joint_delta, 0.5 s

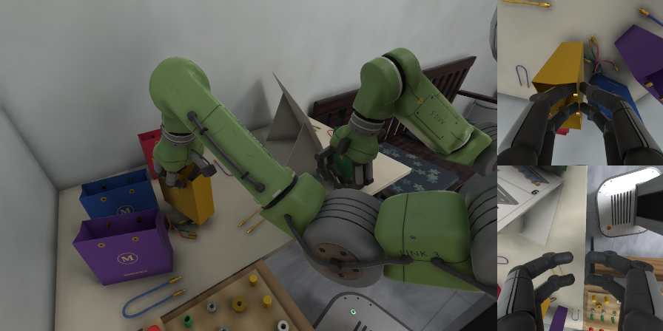R joints -46 -40 63 105 103 163 -19, 293 4 137, 14 7 -99, -97 18 -13, 16, tips 18 -16 131, 18 16 130, -18 16 130, -18 -16 130. L joints 14 -16 61 82 140 131 38, 537 276 169, 40 -3 -92, -8 99 -7, 0, tips 19 4 146, 18 -8 146, -18 -7 147, -18 5 146. Torso joints 694. Base. Camera 121 450 509, 59 -55 -59, -69 -72 -2

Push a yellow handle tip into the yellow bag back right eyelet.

R498529476471536490471499t500499501i500500500m500500501r500500500 L613325607544518592116500t500485492i500522488m500524486r500477487 B500500500
